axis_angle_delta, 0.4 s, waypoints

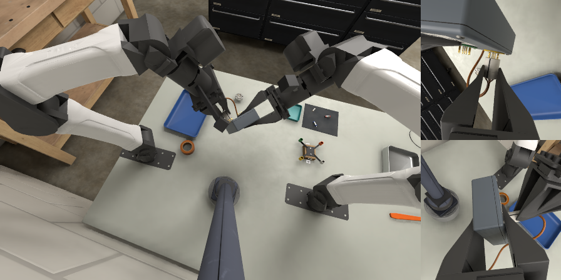R 139 -2 252, -42 69 -58, 62 69 37, 28. L 170 53 215, 30 -45 -84, -47 70 -54, 18. Camera -101 16 623, 41 11 -91, 27 -96 0

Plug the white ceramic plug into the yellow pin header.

right gripper: 1.8
left position: -0.2 -0.2 -0.1; rotation: 0.53 -0.02 0.85 0.5; gripper: 0.8
